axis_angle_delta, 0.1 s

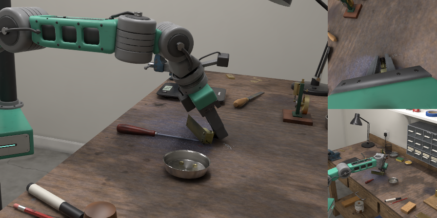R 552 547 24, 0 57 -82, 96 -24 -16, 20. Camera 1207 6 338, -82 48 -31, 49 87 6

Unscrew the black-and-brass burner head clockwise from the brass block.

position: -0.3 0.2 0.1; rotation: -0.21 -0.97 0.14 7.0; gripper: 0.0
